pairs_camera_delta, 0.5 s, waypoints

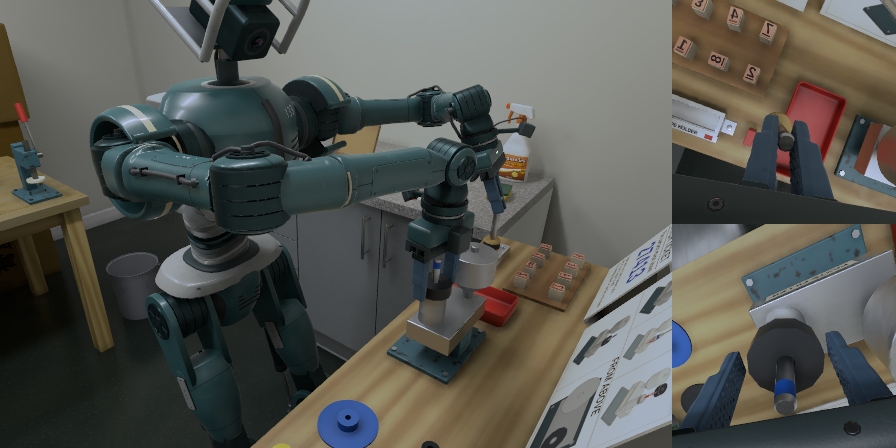R 162 98 760, -1 90 43, 75 -28 59, 67. L 325 -37 927, 34 91 23, -49 38 -78, 11. Base. Camera 573, 1 -90 -43

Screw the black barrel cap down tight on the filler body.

R: position x=+0 y=+0 z=-1 rotation rx=+0.3 ry=-42.7 rz=-20.6 grip=-38 | L: position x=+0 y=+0 z=+0 grip=-11 | base forward=+0 left=+0 turn_left=+0.0
